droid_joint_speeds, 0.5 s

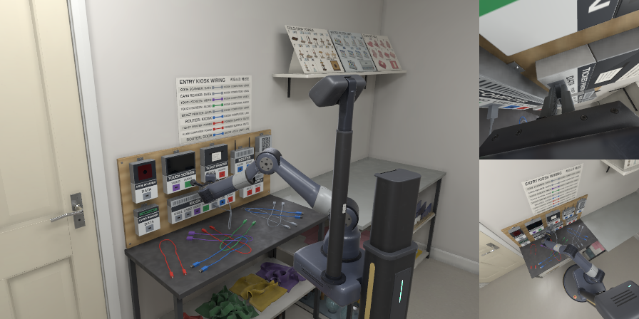R joints -42 63 54 -98 75 29, 692 289 248, 86 -51 0, -1 -1 100, 11. Torso joints 442. Base. Camera -865 973 820, 85 -46 -27, -48 -88 0

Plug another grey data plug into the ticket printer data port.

[0.01, 0.00, 0.00, -0.02, -0.03, 0.01, 1.00, 0.000, -0.001, 0.000, 0.000]
